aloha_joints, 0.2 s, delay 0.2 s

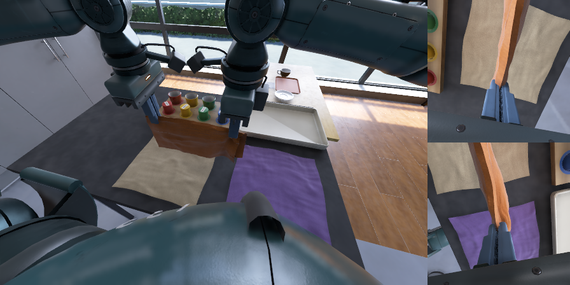R joints 104 10 -79 105 103 -99 6, 345 34 947, 6 1 -100, 100 1 6, 2. L joints 127 61 -105 127 111 -93 -26, 346 231 946, 7 0 -100, -100 0 -7, 2. Torso joints 251. Base. Head 14 49. Camera 105 20 1176, 64 16 -75, 25 -97 0
[2.223, 1.070, -1.829, 2.212, 1.946, -1.618, -0.460, 0.02, 1.807, 0.178, -1.384, 1.824, 1.795, -1.722, 0.103, 0.02, 0.251, 0.000, 0.000, 0.000, 0.250, 0.850]

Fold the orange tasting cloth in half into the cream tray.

[2.229, 0.842, -1.824, 2.154, 1.933, -1.502, -0.316, 0.00, 1.816, 0.382, -1.372, 1.951, 1.760, -1.752, 0.025, 0.00, 0.250, 0.000, 0.000, 0.000, 0.253, 0.849]
